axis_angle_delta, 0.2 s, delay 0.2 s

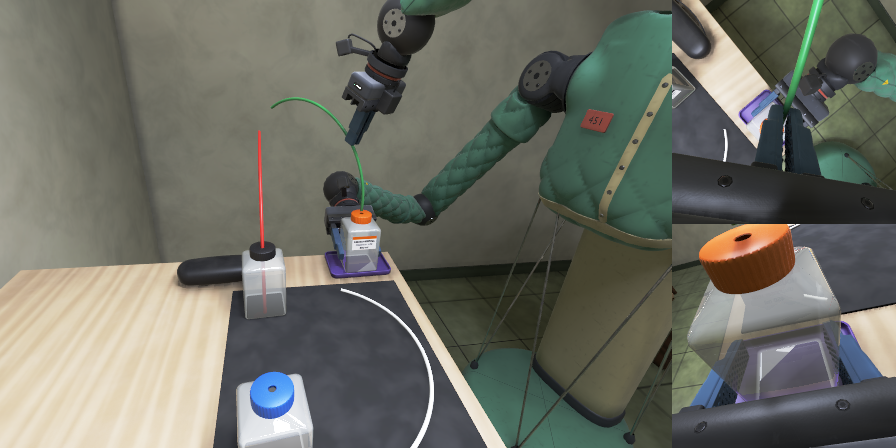R 679 -102 37, 15 93 -34, 99 -16 0, 70. L 693 -136 273, 19 -36 -91, -88 -47 0, 5. Camera 982 494 420, -35 -83 -43, -93 36 5

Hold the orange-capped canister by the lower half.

right position: 0.0 0.0 0.0; gripper: 5.9
left position: 0.0 0.0 -2.2; gripper: 0.0
